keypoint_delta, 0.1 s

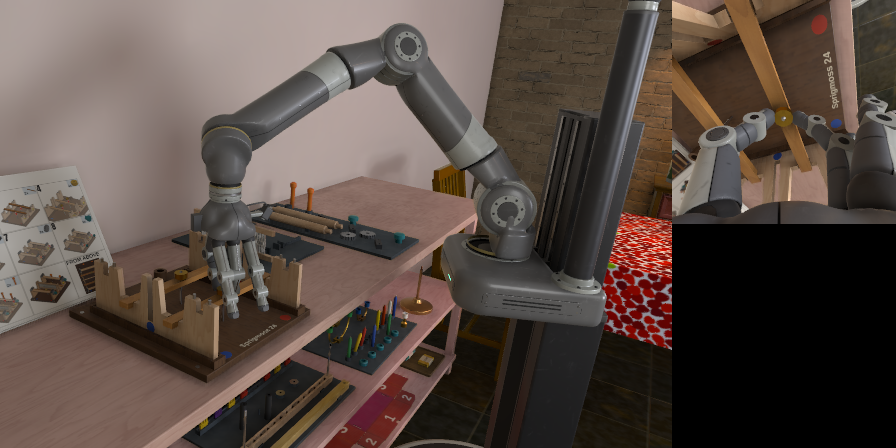R -181 449 960, 0 100 0, 60 0 -80, 21, tips 0 -24 176, 30 103 173, 0 21 178, -30 103 173. Base. Camera 543, 3 30 95, 100 -9 0

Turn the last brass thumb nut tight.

R500500500498501504502501496t500497500i500500500m500503500r500500501 B500500500
